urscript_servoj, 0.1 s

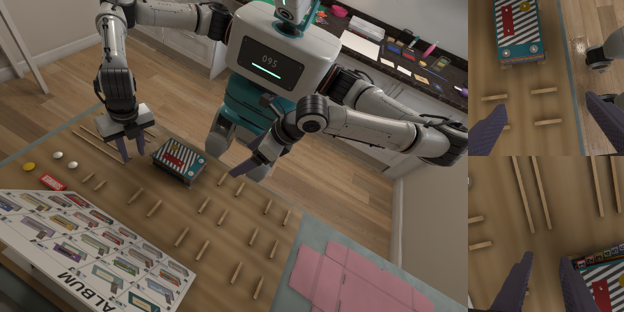R joints 98 38 -98 86 97 -87 -21, 518 -211 86, -1 0 -100, -93 37 1, 37. L joints 114 45 -102 118 -65 68 -21, 382 82 164, 0 -34 -94, -100 0 0, 109. Torso joints 361. Camera 793 135 684, -61 -12 -78, -47 86 23
servoj([1.7117, 0.6682, -1.7189, 1.5088, 1.6909, -1.5255, -0.3622]) # right
rq_move(181) # right
servoj([1.9894, 0.7874, -1.7790, 2.0551, -1.1410, 1.1899, -0.3650]) # left
rq_move(38) # left
set_torso([0.361])

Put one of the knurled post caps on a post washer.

servoj([1.6898, 0.6820, -1.7140, 1.3645, 1.6685, -1.5268, -0.5525]) # right
servoj([1.9883, 0.7871, -1.7797, 2.0552, -1.1415, 1.1895, -0.3652]) # left
